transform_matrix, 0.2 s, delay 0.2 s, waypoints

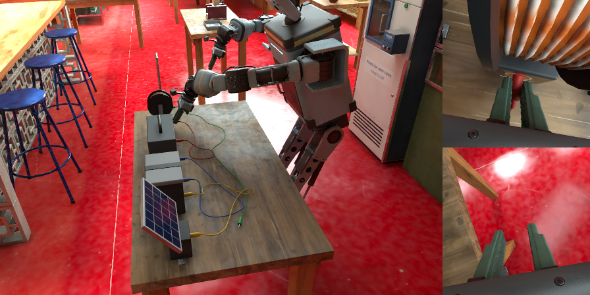R 376 -460 168, 43 -6 -90, -15 -99 -1, 30. L 627 -54 59, 54 0 -84, -1 -100 0, 13. Base. Camera 704 1582 903, -15 -84 -53, -98 20 -3
right matrix: 0.892 -0.150 0.427 0.376 -0.139 -0.989 -0.058 -0.460 0.431 -0.008 -0.902 0.168; gripper: 0.030
left matrix: 0.845 -0.008 0.535 0.627 -0.009 -1.000 0.000 -0.054 0.535 -0.005 -0.845 0.059; gripper: 0.013
base: 0.000 0.000 0.000

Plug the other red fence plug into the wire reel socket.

right matrix: 0.889 -0.146 0.434 0.376 -0.134 -0.989 -0.057 -0.460 0.438 -0.007 -0.899 0.169
left matrix: 0.844 -0.010 0.536 0.625 -0.009 -1.000 -0.004 -0.056 0.536 -0.001 -0.844 0.059; gripper: 0.030
base: 0.000 0.001 0.000
